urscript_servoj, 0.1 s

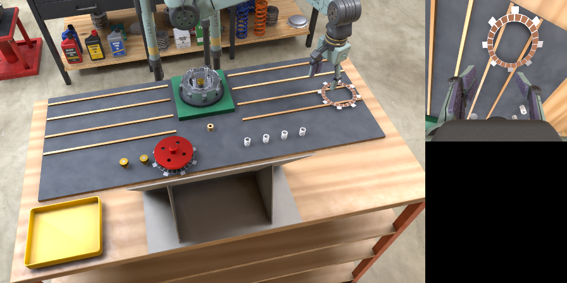R joints -88 107 83 80 73 100 73, 624 402 96, 0 -1 -100, 93 37 -1, 74. Torso joints 562. Base. Camera 1438 -110 926, -60 10 -79, 20 98 -3
servoj([-1.5282, 1.8703, 1.4437, 1.4017, 1.2828, 1.7437, 1.2704])
rq_move(99)
set_torso([0.562])
set_base([0.000, 0.000, 0.0000])

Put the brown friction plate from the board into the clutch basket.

servoj([-1.5344, 1.8641, 1.4718, 1.2614, 1.3166, 1.7498, 1.3241])
